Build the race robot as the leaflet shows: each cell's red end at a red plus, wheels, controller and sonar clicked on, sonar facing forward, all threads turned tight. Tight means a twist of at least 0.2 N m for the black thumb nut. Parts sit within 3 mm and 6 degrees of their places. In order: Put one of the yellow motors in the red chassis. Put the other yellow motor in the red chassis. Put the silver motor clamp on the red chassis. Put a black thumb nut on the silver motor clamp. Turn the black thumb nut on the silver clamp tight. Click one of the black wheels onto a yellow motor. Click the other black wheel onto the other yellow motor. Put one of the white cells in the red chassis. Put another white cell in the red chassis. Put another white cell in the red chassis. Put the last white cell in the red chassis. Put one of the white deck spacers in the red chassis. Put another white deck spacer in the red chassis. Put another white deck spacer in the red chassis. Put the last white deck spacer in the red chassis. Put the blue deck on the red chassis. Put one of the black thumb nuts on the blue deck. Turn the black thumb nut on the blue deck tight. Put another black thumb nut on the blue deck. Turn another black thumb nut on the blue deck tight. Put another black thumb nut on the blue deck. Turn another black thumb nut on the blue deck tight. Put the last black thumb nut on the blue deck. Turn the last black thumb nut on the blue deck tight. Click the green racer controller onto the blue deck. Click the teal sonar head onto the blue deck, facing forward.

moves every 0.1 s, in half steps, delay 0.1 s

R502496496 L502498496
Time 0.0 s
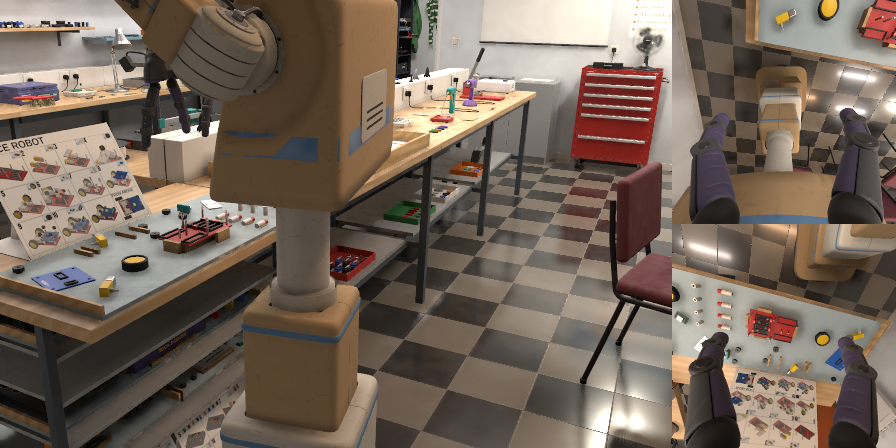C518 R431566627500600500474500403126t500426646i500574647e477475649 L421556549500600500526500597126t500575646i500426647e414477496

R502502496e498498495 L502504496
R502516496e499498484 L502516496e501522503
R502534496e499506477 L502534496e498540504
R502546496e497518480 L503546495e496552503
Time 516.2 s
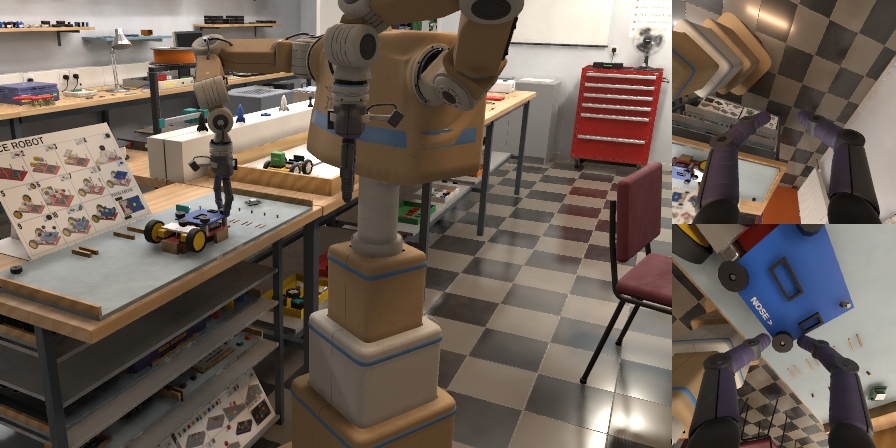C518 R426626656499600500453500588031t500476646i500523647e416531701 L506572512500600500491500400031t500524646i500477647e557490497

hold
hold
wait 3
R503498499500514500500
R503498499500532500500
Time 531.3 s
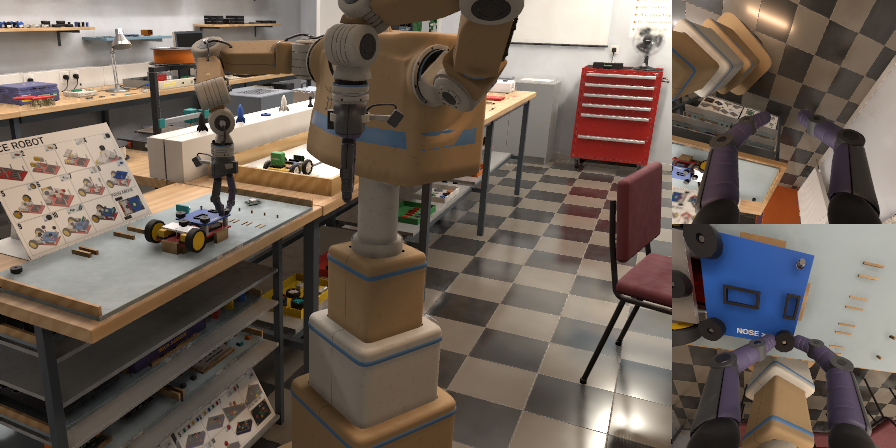C518 R427626655499600500533500594017t500484645i500517646e415532700 L506572512500600500491500400031t500524646i500477647e557490497

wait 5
R502498501500502500500
R502498501500514500500
R502498501500526500500
R502498501499534502500e498496499
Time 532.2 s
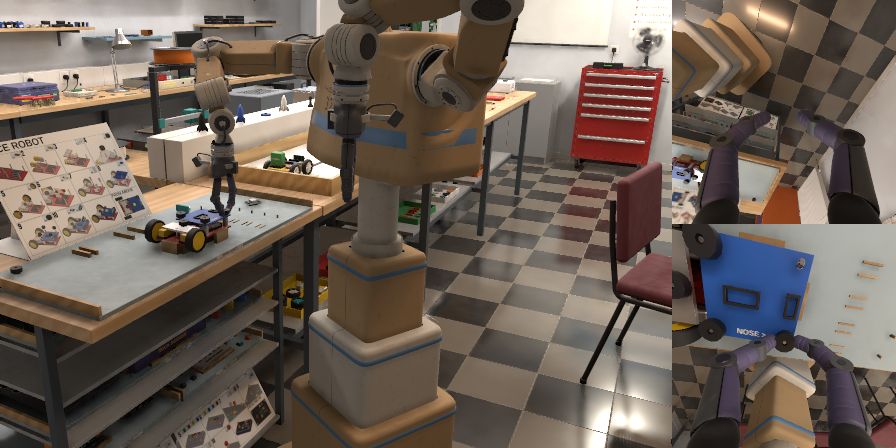C518 R427627655500600500536500593017t500484645i500517646e415532700 L506572512500600500491500400031t500524646i500477647e557490497

R502498501499532502500
R502498501500522500500
hold
hold
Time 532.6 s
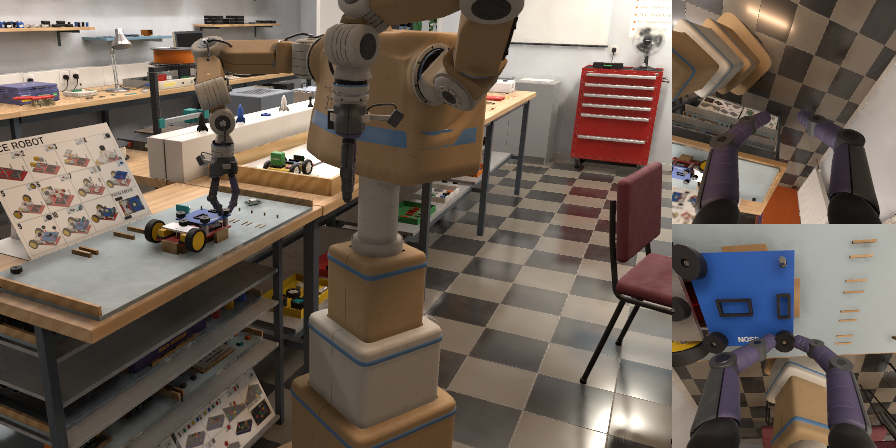C518 R427627655499600500554500584017t500484645i500517646e415532700 L506572512500600500491500400031t500524646i500477647e557490497

R502498501500516500500
R502498501500532500500
R502498501499540502500
R502498501499540502500
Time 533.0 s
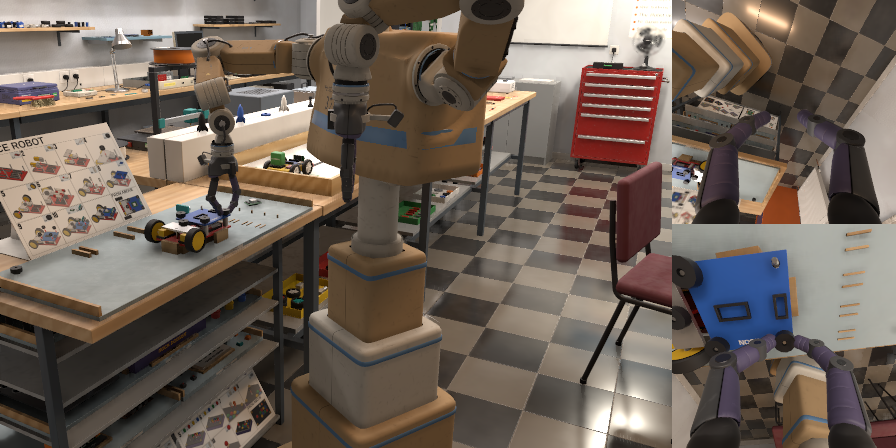C518 R427627655500600500563500578017t500484645i500517646e415532700 L506572512500600500491500400031t500524646i500477647e557490497

R504496502500540500500
R502496501500538500500
R502498501500524500500
hold
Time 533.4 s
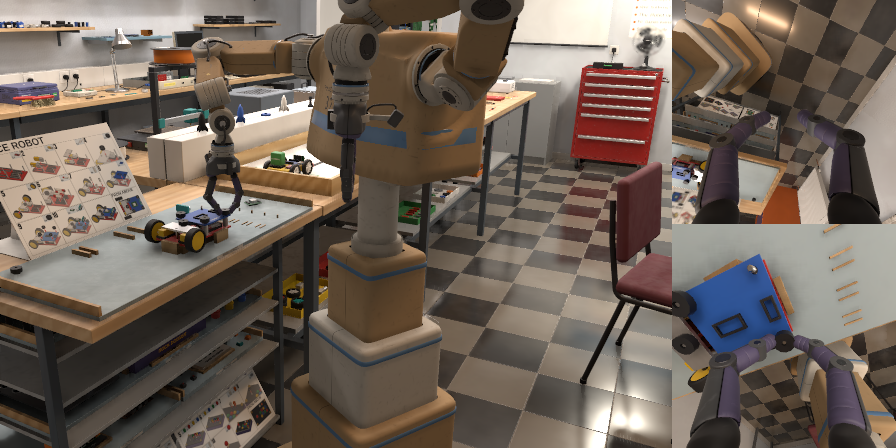C518 R427627655499600500582500557017t500484645i500517646e415532700 L506572512500600500491500400031t500524646i500477647e557490497

hold
hold
R504498502500516500500
R504498502500532500500
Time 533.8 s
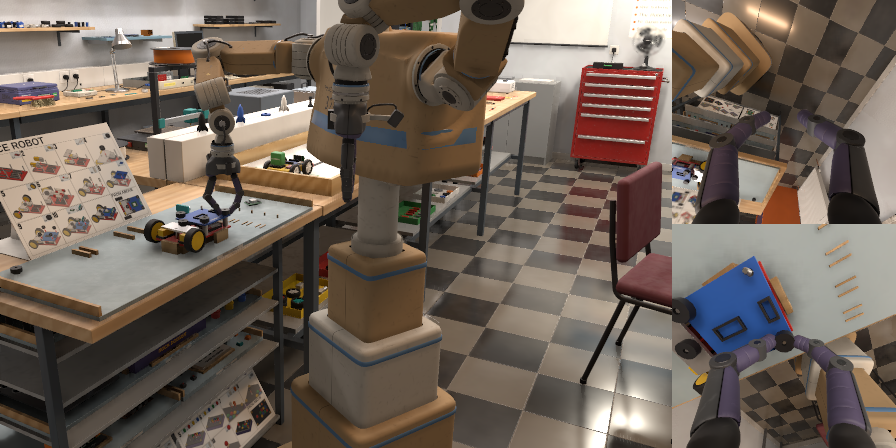C518 R427627655499600500584500554017t500484645i500517646e415532700 L506572512500600500491500400031t500524646i500477647e557490497

R504498502499540502500e498496499
R504498502499538502500
R504498502500524500500
hold
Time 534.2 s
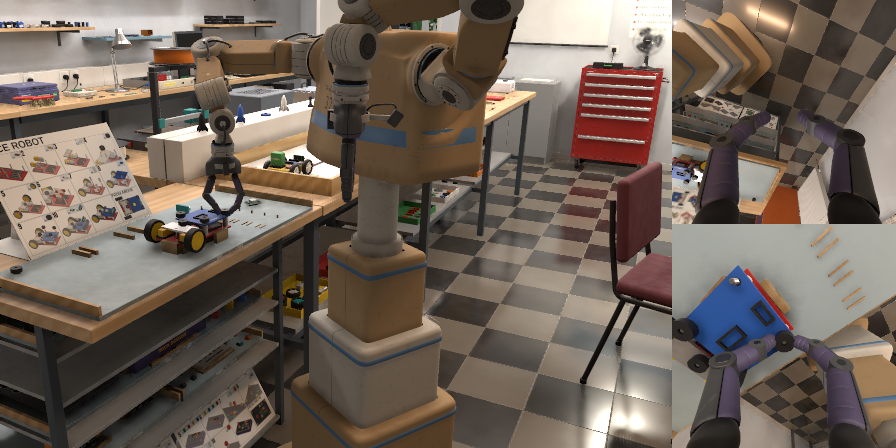C518 R427627655499600500594501534017t500483645i500517646e415532700 L506572512500600500491500400031t500524646i500477647e557490497

hold
R504498502500518500500
R504498502499530502500
R504498502499524502500
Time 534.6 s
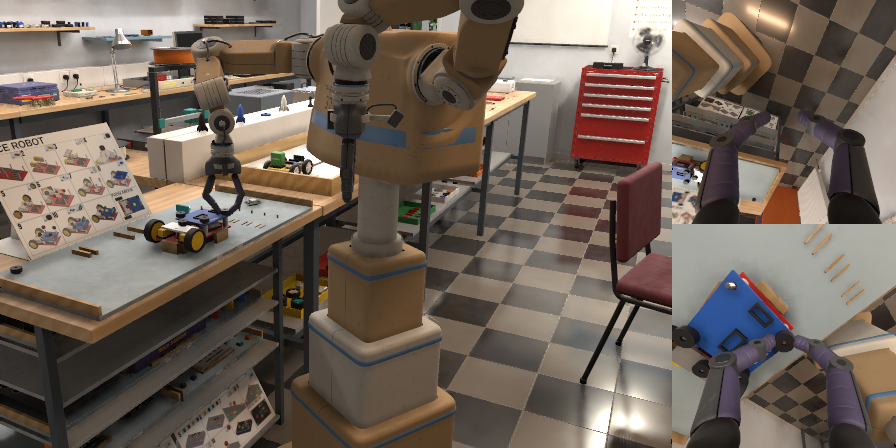C518 R427627655500600501596500526017t500483645i500517646e415532700 L506572512500600500491500400031t500524646i500477647e557490497

hold
R504498502500504500500
hold
hold
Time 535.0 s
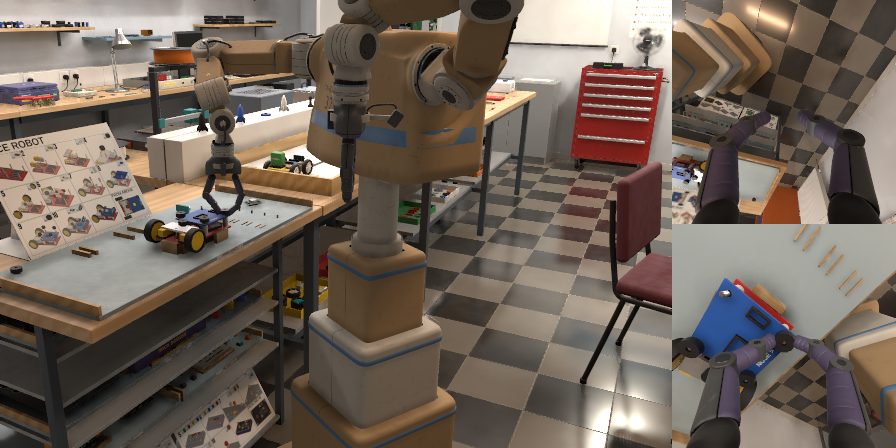C518 R427627655499600500599501516017t500483645i500517646e415532700 L506572512500600500491500400031t500524646i500477647e557490497

R504498502500516500500
R504498502500530500500
R504498502500526500500
hold
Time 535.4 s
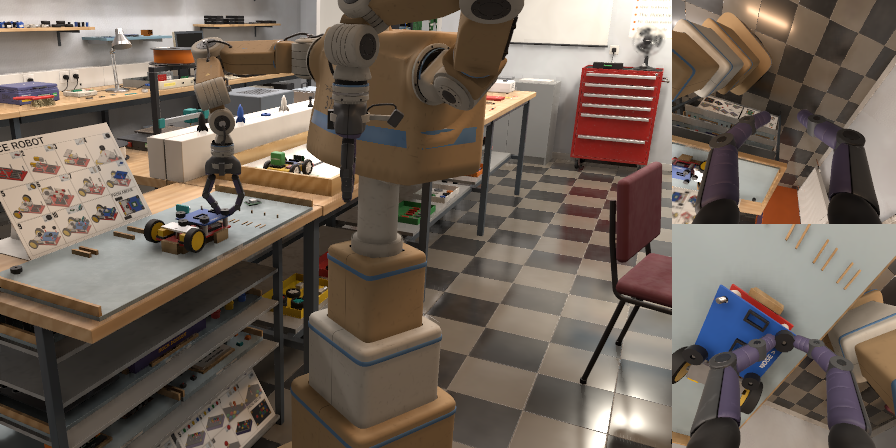C518 R427627655499600501600501505017t500483645i500517646e415532700 L506572512500600500491500400031t500524646i500477647e557490497

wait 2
Rt500525487i500463479
Rt500509497i500486495
Rt500499500i500501500
Rt500497500i500503500
R502498501t500497500i500504500
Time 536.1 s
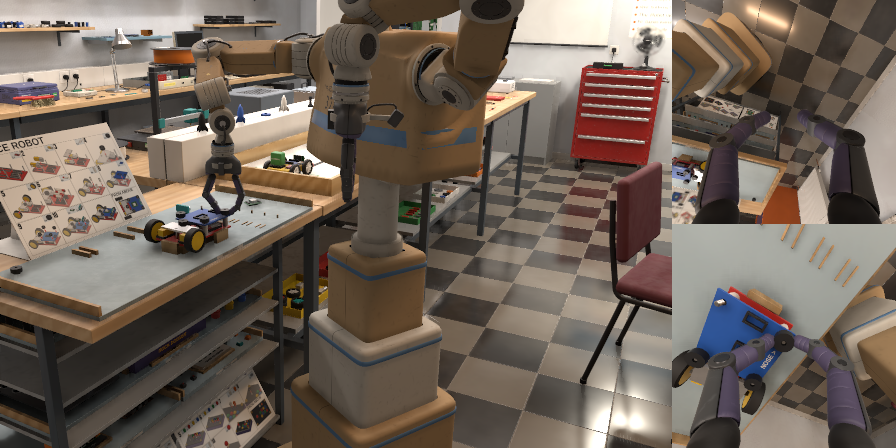C518 R427626655499600500600501503021t500481645i500518646e415532700 L506572512500600500491500400031t500524646i500477647e557490497

hold
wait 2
R502494501
R502480501t500499500
R502464501
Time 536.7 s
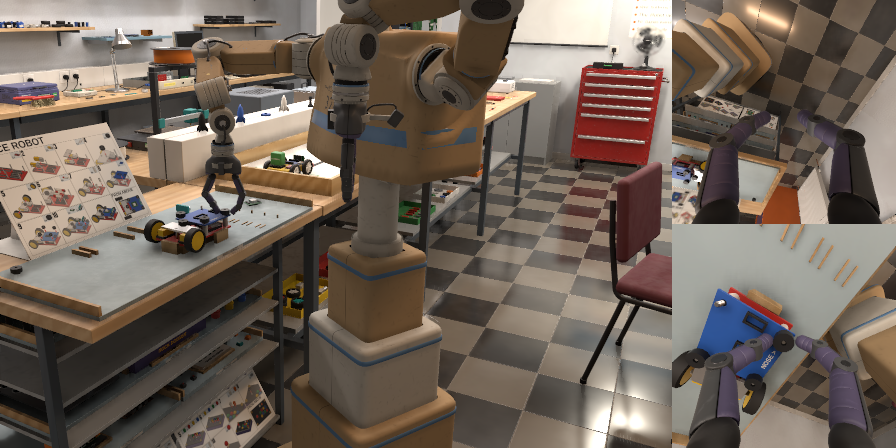C518 R427626655499600501600501502026t500479645i500521646e415532700 L506572512500600500491500400031t500524646i500477647e557490497

R502454501t500499500i500501500
R502452501t500499500e502466505
R502468501t500498500e500472500
R502486501i500501501e498484499
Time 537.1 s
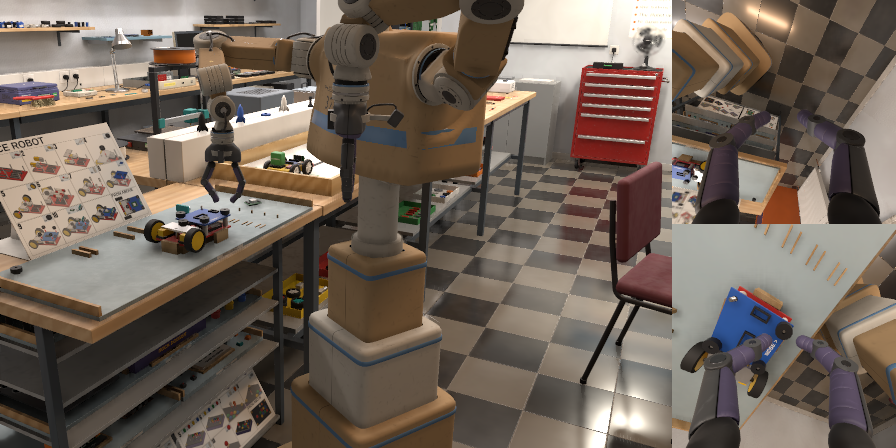C518 R427617655499600500600501502028t500478645i500522646e416527702 L506572512500600500491500400031t500524646i500477647e557490497

R502496501500500500500t500499501
Ri500501500
hold
B502501500
B507504500
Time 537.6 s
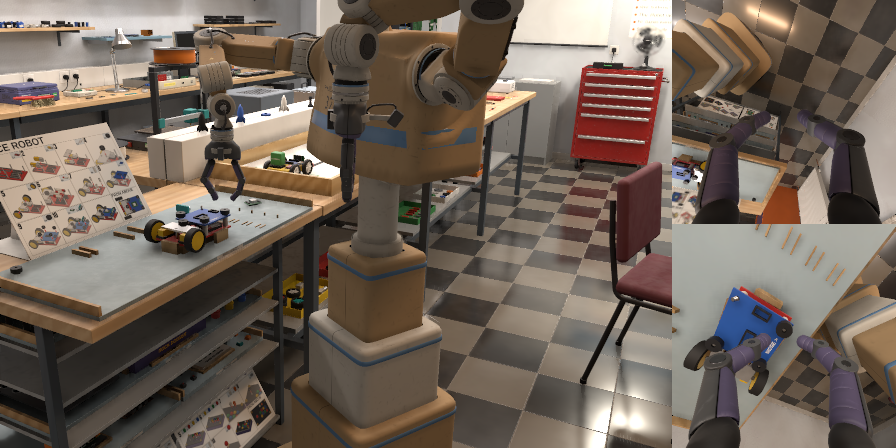C518 R427617656499600500600501502030t500476646i500523647e416525702 L506572512500600500491500400031t500524646i500477647e557490497

B513508500
B518511500
B523513500
B527516500
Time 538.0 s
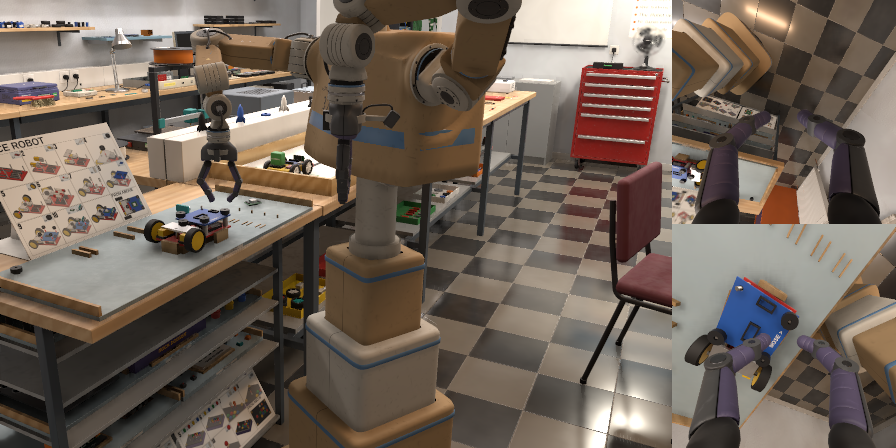C518 R425617651499600500600501502030t500476646i500523646e414526696 L503572508500600500491500400031t500524646i500477647e554490492

B532519499
B537521499
B540523500
B543525500
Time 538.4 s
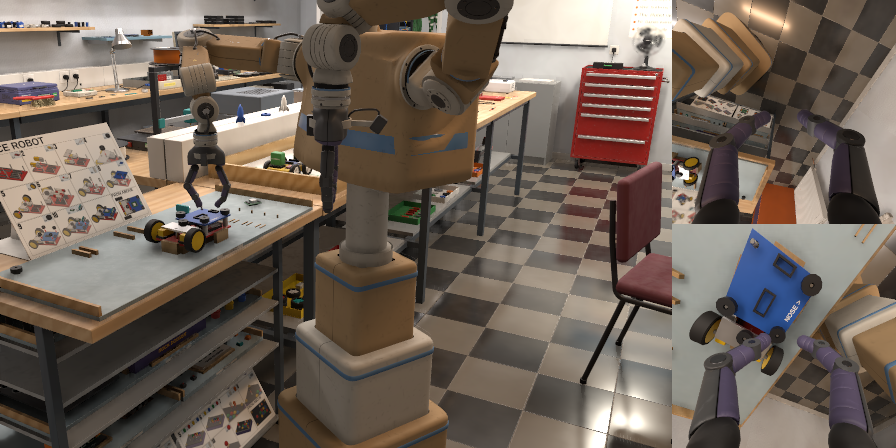C518 R419617638499600500600501502030t500476646i500523646e407526684 L497572495500600500491500400031t500524646i500477647e547490479

B546527499
B548528499
B549529500
B550529500
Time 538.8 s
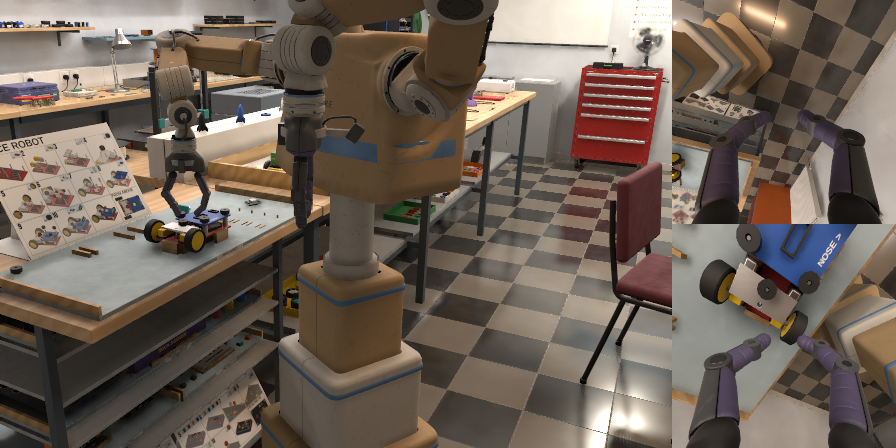C518 R409617619499600500600501502030t500476646i500523646e398526665 L487572476500600500491500400031t500524646i500477647e538490460

B550529500
B550529499
B548528499
B546527500
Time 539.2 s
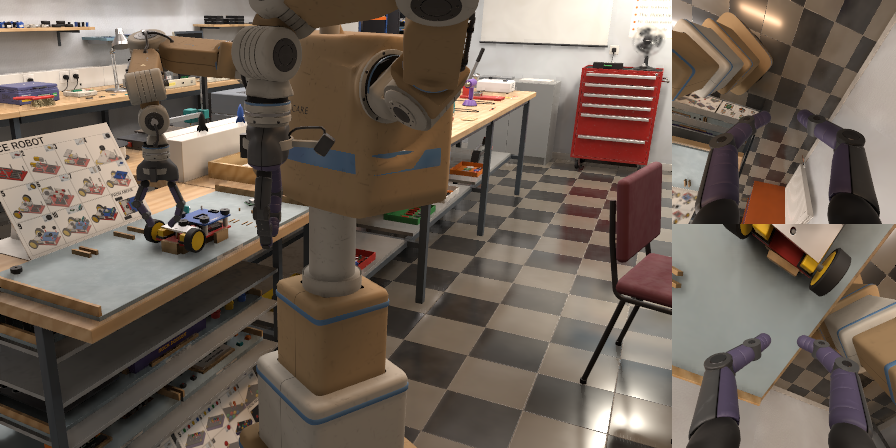C518 R399617598499600500600501502030t500476646i500523646e388526644 L477572454500600500491500400031t500524646i500477647e528490439

B545526500
B542524499
B539523499
B535521500
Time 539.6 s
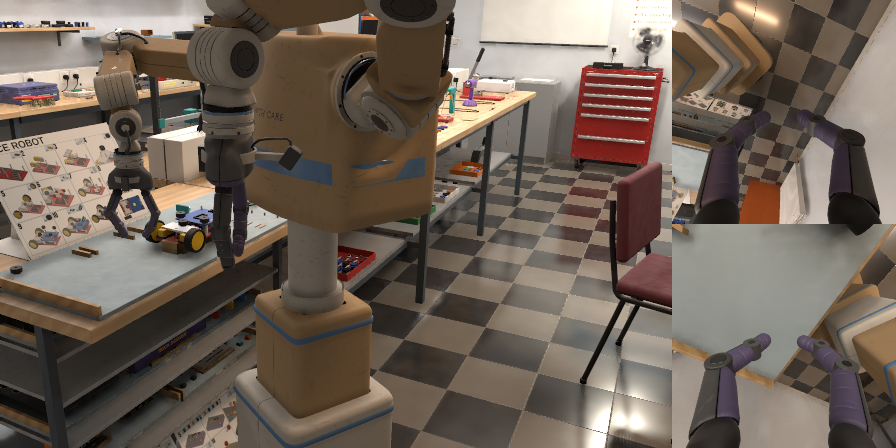C518 R390617579499600500600501501030t500476646i500523646e379526625 L467572435500600500491500400031t500524646i500477647e518490420

B530518500
B525515500
B521512500
B515509500
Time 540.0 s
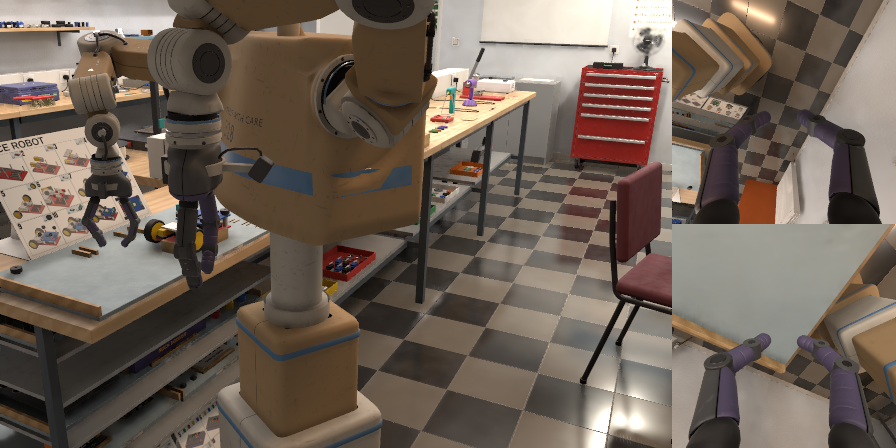C518 R383617566499600500600501501030t500476646i500523646e372526612 L461572422500600500491500400031t500524646i500477647e512490406

B510506500
hold
hold
hold
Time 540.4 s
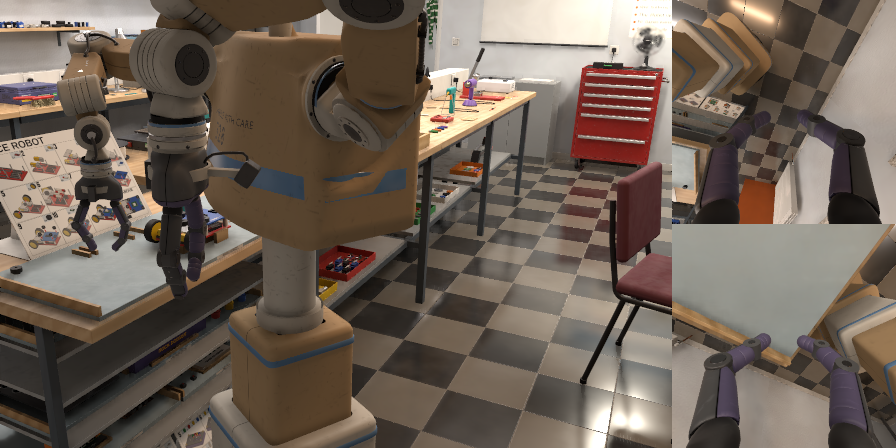C518 R381617561499600500600501501030t500476646i500523646e370526607 L459572417500600500491500400031t500524646i500477647e510490402

R502498501
hold
hold
hold
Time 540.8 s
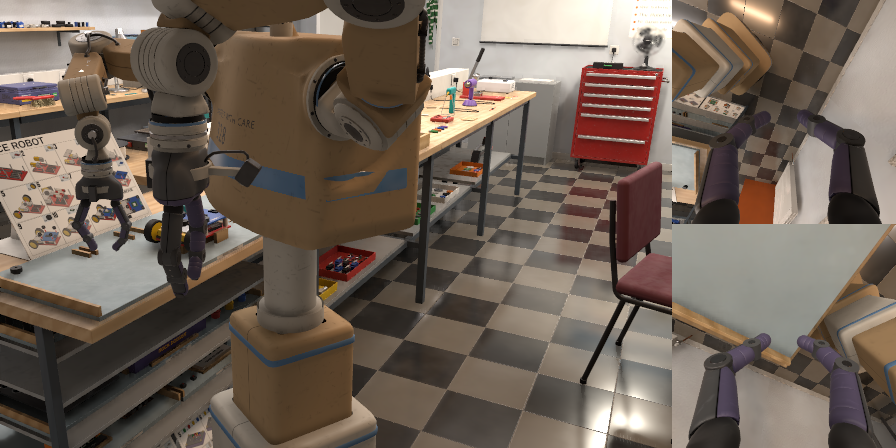C518 R381617561499600500600501501030t500476646i500523646e370526607 L459572418500600500491500400031t500524646i500477647e509490402

hold
R481500510500510500500t500498500i500502501
R456506520500522500500
R431510529500534500500i500502500
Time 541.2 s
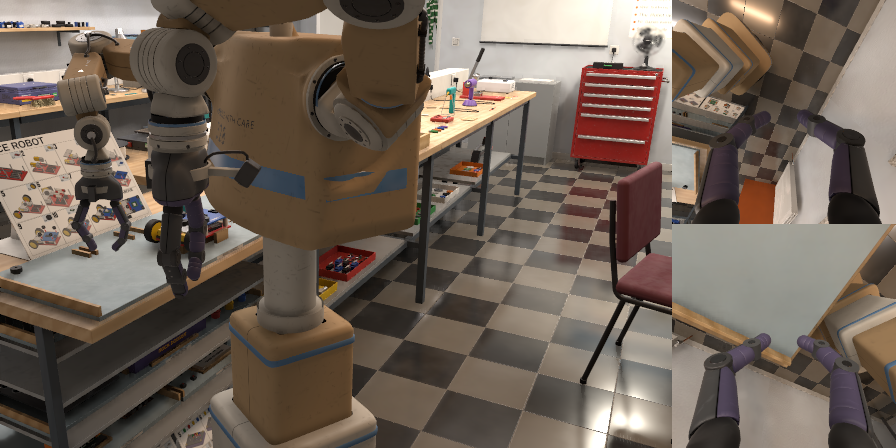C518 R380617562499600500600501499031t500476646i500523646e370526608 L459572418500600500491500400031t500524646i500477647e509490402

R415512537500540500500
R406514542499546502500
R401514543499548502500
R401514543499548502500
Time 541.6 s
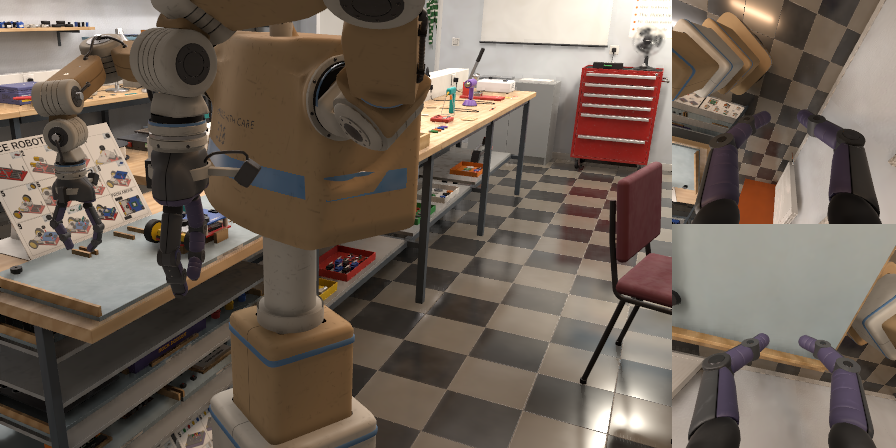C518 R363620568500600500596500473034t500474646i500525647e373528615 L459572418500600500491500400031t500524646i500477647e509490402

R402512542501548503500
R405514541501548503500
R400514541501548503500e481504463
R406514539502546501500
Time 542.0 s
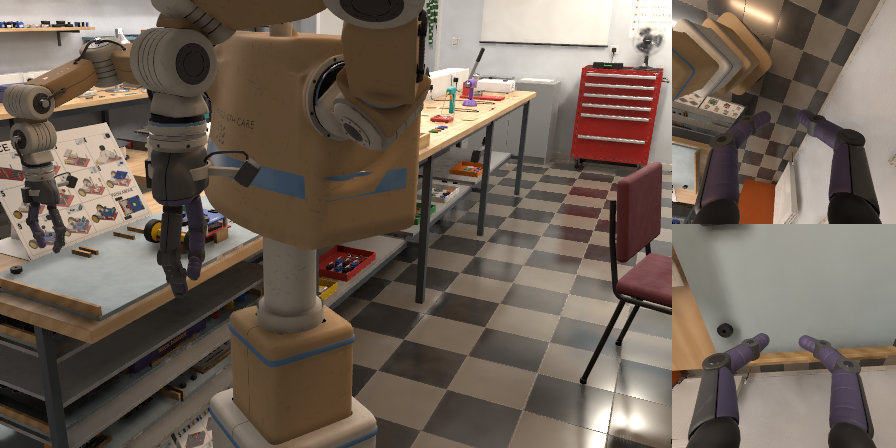C518 R342623577500600500581499442034t500474646i500525646e373529614 L458572418500600500491500400031t500524646i500477647e509490402

R412510535501544503500
R431508529501536503500
R449504521501526503500
R475500509
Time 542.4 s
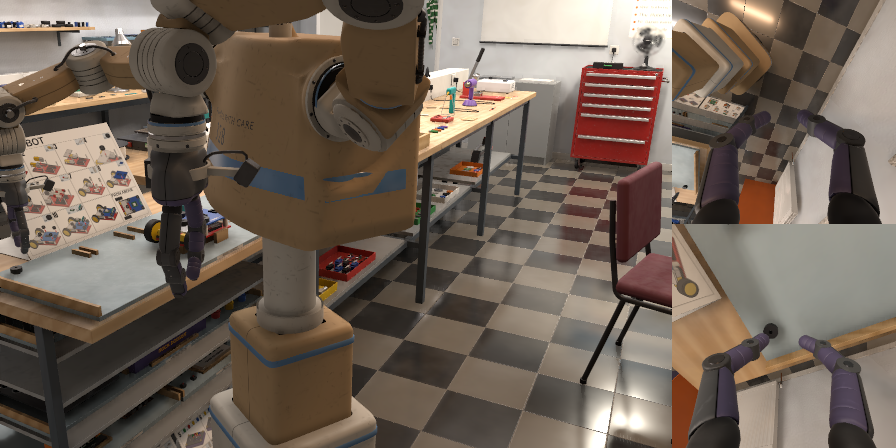C518 R324627585501600499560499420034t500474646i500525646e369532604 L458572418500600500491500400031t500524646i500477647e510490402

R492498503501504503500
hold
hold
hold
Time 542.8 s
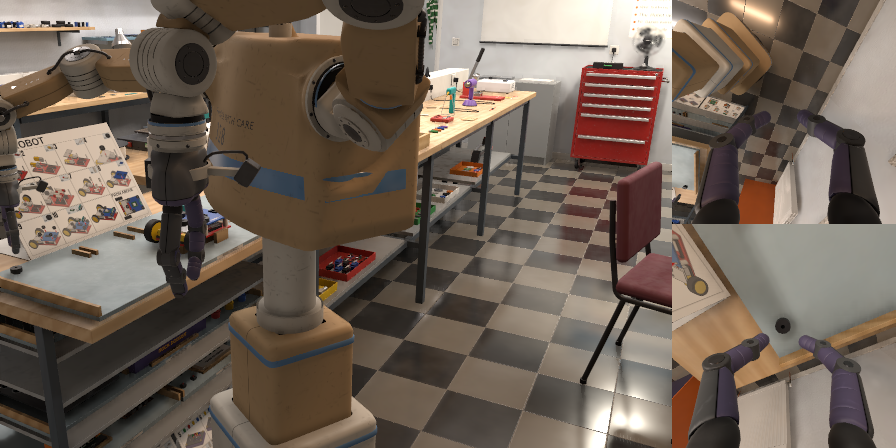C518 R320627586500600500556500417034t500474646i500525646e368533601 L458572418500600500491500400031t500524646i500477647e510490402

hold
R504498497
hold
hold
hold
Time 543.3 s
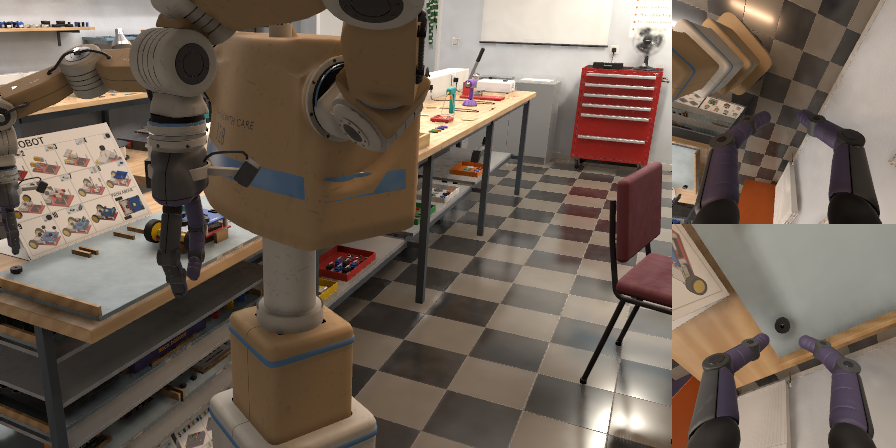C518 R320627586500600500556500417034t500474646i500525646e368533601 L458572418500600500491500400031t500524646i500477647e510490402

R504496500
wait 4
R502518501
R500540500500502500500
R500550500
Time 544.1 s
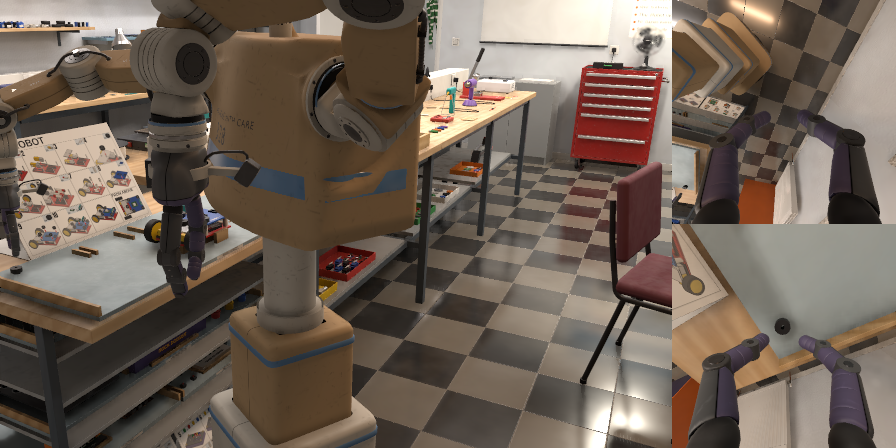C518 R320630586500600500555500417034t500474646i500525646e367534600 L459572418500600500491500400031t500524646i500477647e510490402

R500542500
R502536501500500500500
R504528502
R503516499
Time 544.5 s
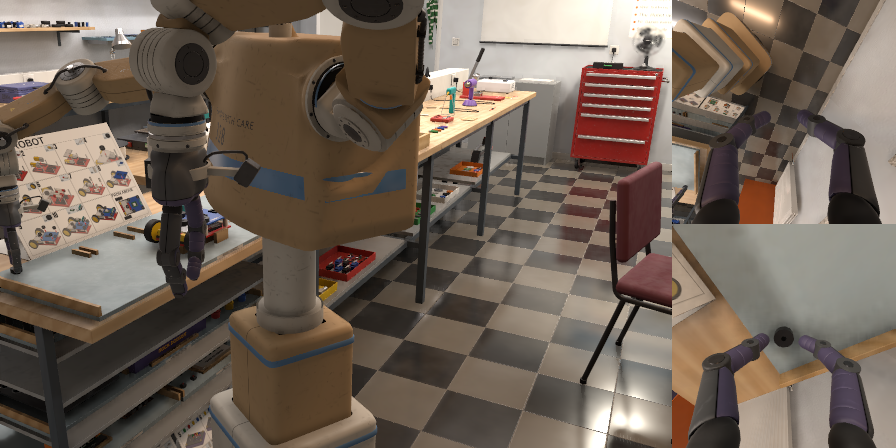C518 R320639586501600500555499416034t500474646i500525646e367540595 L458572418500600500491500400031t500524646i500477647e510490402

hold
hold
hold
R504496500
hold
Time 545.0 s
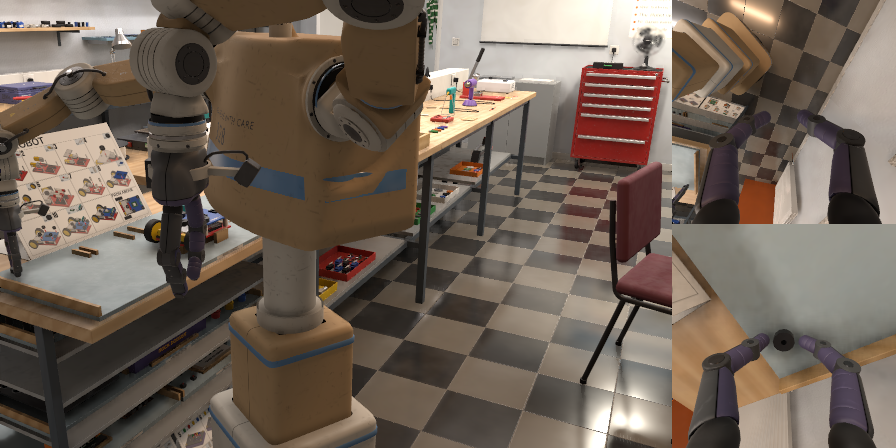C518 R320641586500600500555500416034t500475646i500525646e367542594 L458572418500600500491500400031t500524646i500477647e510490402

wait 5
Rt500502500i500499500
Rt500506500i500495500
hold
Rt500506500i500495500
Rt500506500i500495500
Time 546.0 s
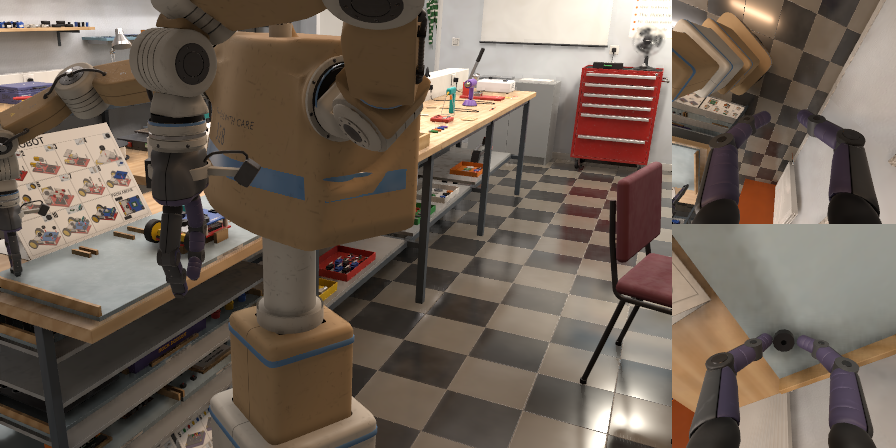C518 R320641586500600500555500416027t500479646i500522647e367542594 L458572418500600500491500400031t500524646i500477647e510490402

Rt500506500i500495500
Rt500504498i500494498
Rt500508496i500487495
Rt500512494i500479491
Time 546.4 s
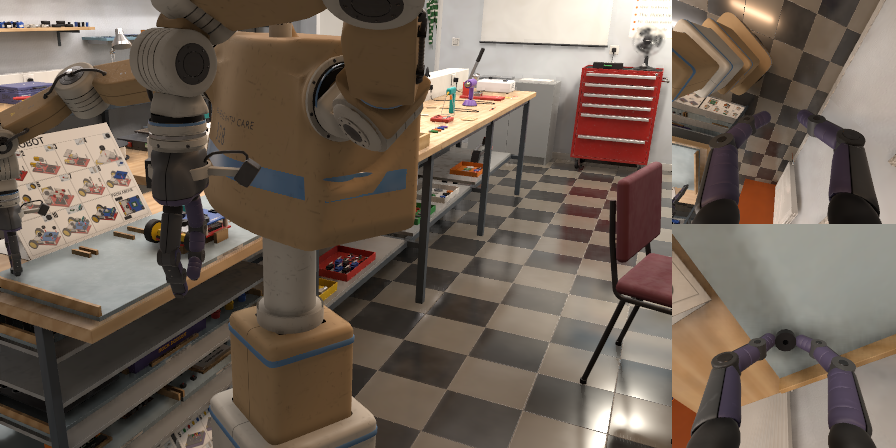C518 R320641586500600500555500416022t500482647i500521647e367542594 L458572418500600500491500400031t500524646i500477647e510490402

R504484500i500481492
R504462500t500513495i500481493
R505442494
R511432483
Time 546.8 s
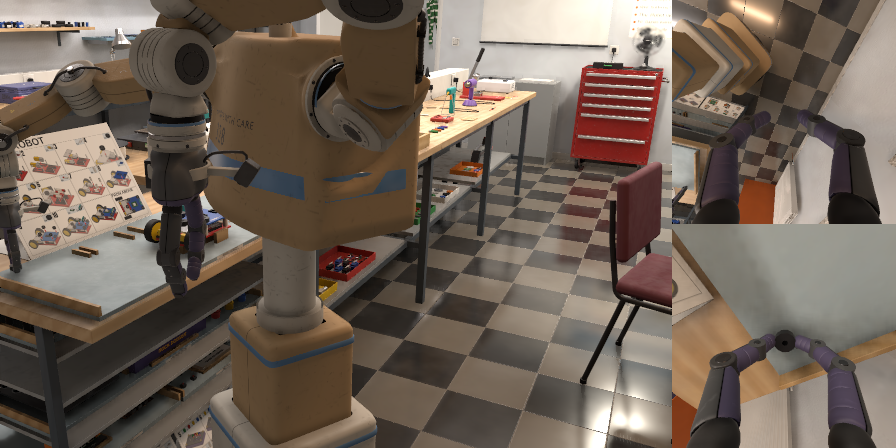C518 R320638586500600500555500416019t500483646i500519646e367540596 L458572418500600500491500400031t500524646i500477647e510490402

R517430466
R522432448
R524438445
R520454456
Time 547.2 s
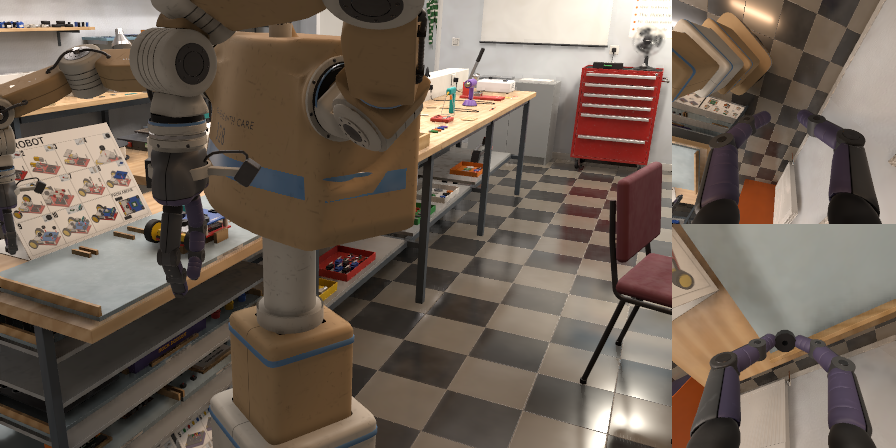C518 R322625579500600500555500416019t500483646i500519646e367532600 L458572418500600500491500400031t500524646i500477647e510490402

R514470473
hold
hold
hold
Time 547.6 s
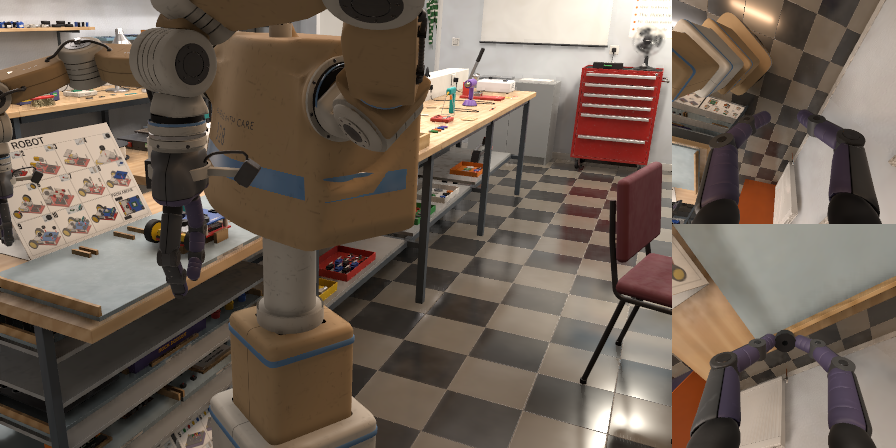C518 R324618573500600500555500416019t500483646i500519646e367529600 L459572418500600500491500400031t500524646i500477647e510490402

hold
B496498497
B487494488
B473488477
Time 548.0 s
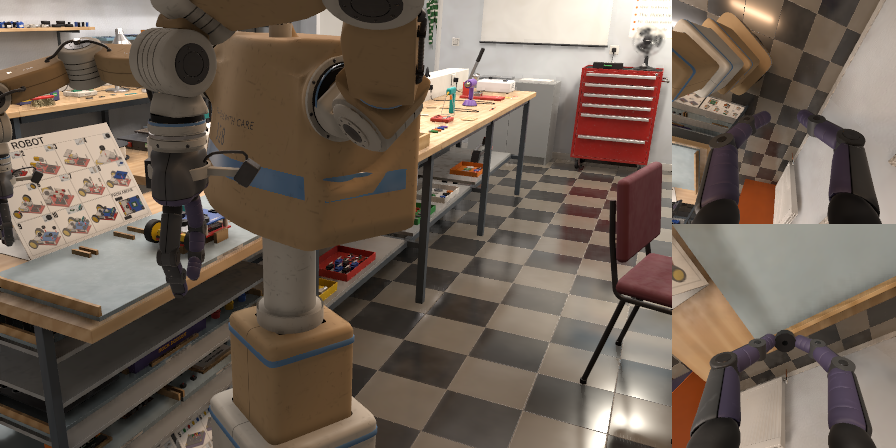C518 R325618574500600500555500416019t500483646i500519646e368529600 L458572418500600500490500400031t500524646i500477647e510490402

B461482467
B450478458
B444475452
B443475451
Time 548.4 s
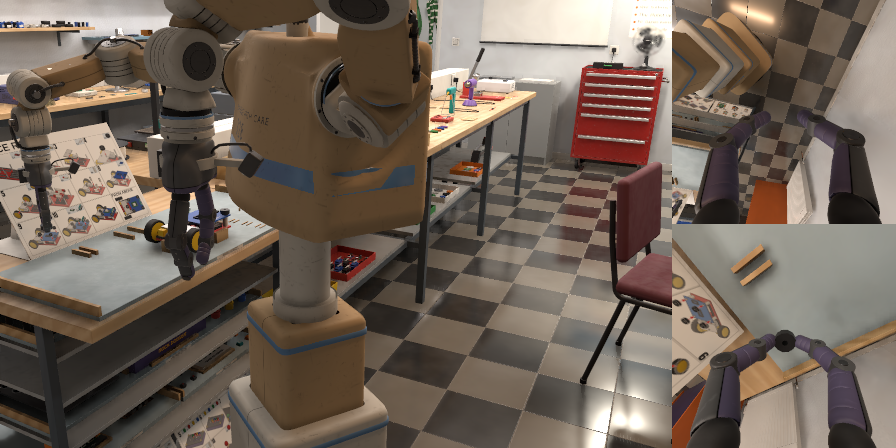C518 R338618601500600500547500412019t500483646i500519646e384528624 L458572434500600500482500402031t500524646i500477647e508490414

B445476453
B450478458
B462483468
B473488477
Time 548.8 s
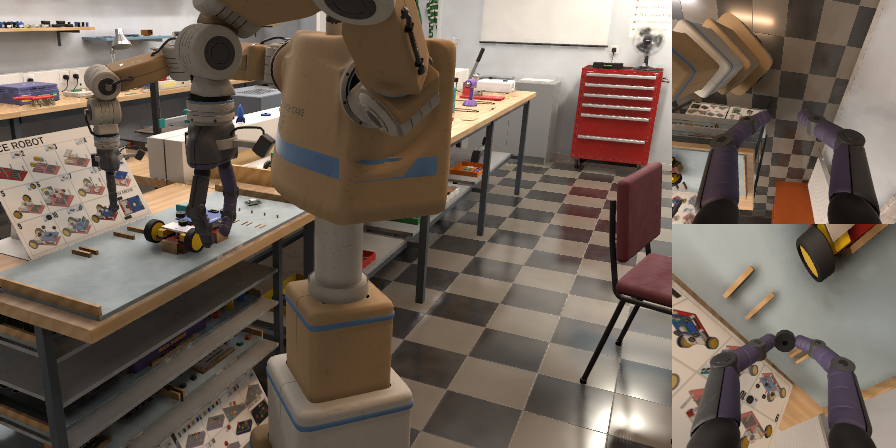C518 R363618639500600499535499406019t500483646i500519646e410529654 L460572458500600500469500405031t500524646i500477647e506490431

B488494489
B492493492
B489488487
B480480478
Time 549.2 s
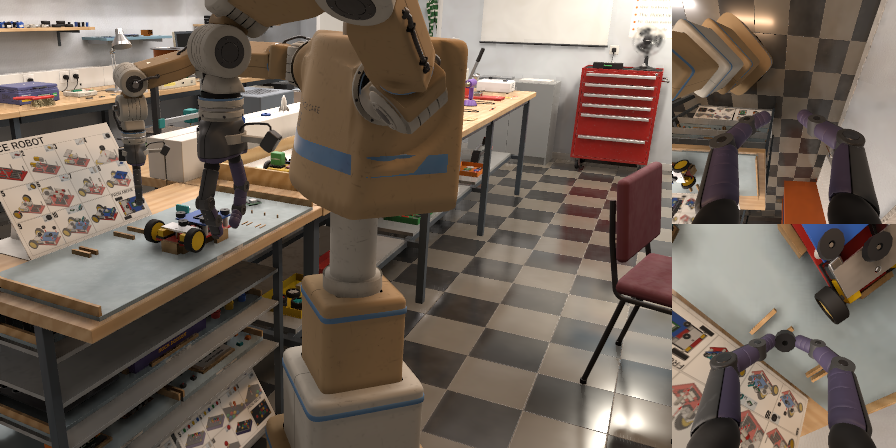C518 R373618651500600500531500405019t500483646i500519646e420529664 L461572465500600500465500406031t500524646i500477647e506490437

B472472470
B465466463
B461463459
B460462457
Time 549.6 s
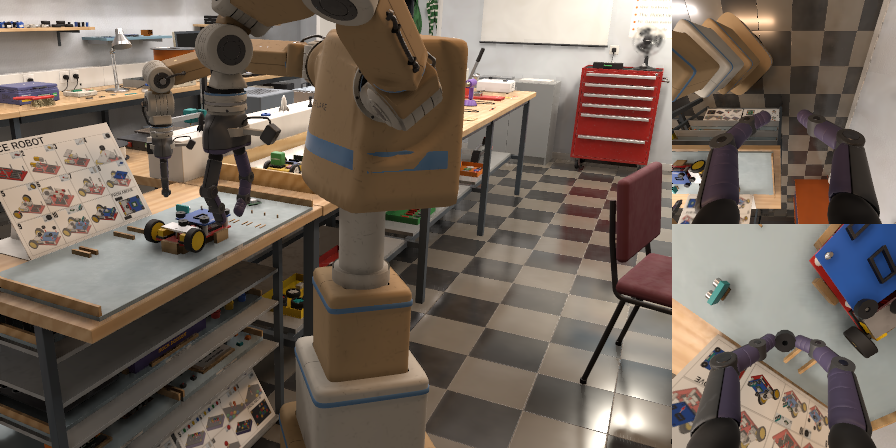C518 R388618675500600500523500403019t500483646i500519646e437529686 L461572483500600500457500410031t500524646i500477647e504490451

B461462458
B463464461
B469470467
B478478476
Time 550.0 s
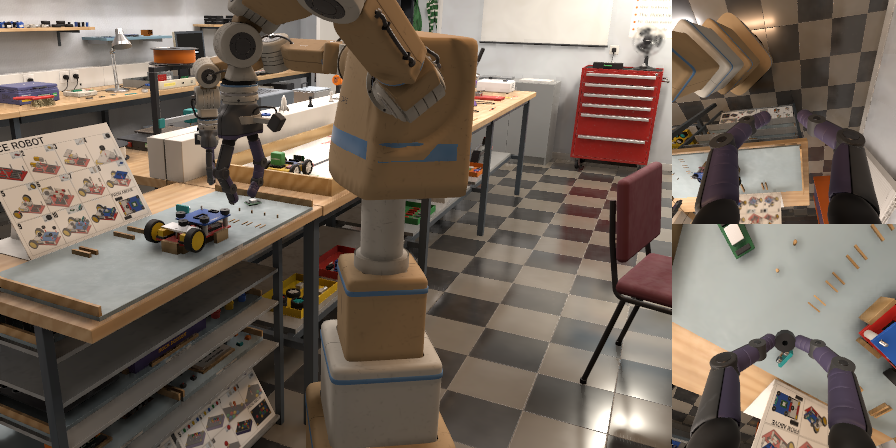C518 R412619708500600500512499401019t500483646i500519646e462529712 L462572509500600500447500415031t500524646i500477647e501490472

B487487485
B494495494
hold
hold
